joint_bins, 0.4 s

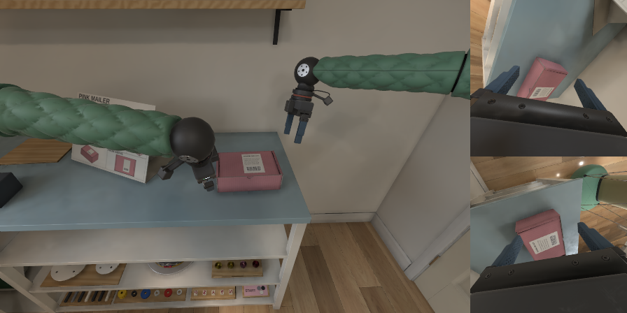R joints 110 44 -112 95 121 -85 -46, 784 -226 196, -26 17 -95, -97 -3 26, 110. L joints 104 40 -101 136 60 -87 29, 625 72 180, 57 2 -82, 77 33 55, 110. Torso joints 605. Base. Head -2 35. Camera 152 -4 561, 81 -3 -58, -3 -100 0

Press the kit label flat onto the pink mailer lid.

128 128 128 129 128 128 129 255 128 128 128 128 128 128 128 255 128 128 128 128 128 128
